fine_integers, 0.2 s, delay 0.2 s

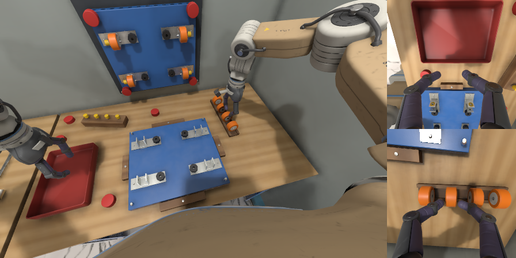R 483 -284 74, -1 -1 -100, 100 5 -1, 27, tips 0 -23 145, 0 21 145. L 349 321 139, 0 0 -100, 100 5 0, 42, tips 0 30 146, 0 -29 147. Base. Camera 92 -17 552, 56 -14 -81, -25 -97 0
48279,-28425,7443,-21669,-22726,138,2731,0,-2331,14506,0,2060,14503,34865,32054,13925,21626,22779,-24,4224,0,2953,14625,0,-2931,14673,0,0,0

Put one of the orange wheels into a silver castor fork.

48030,-28373,6023,-21672,-22723,104,3744,0,-2725,14636,0,2776,14681,34890,32055,13981,21618,22779,0,4248,0,2952,14630,0,-2997,14671,1,2,1
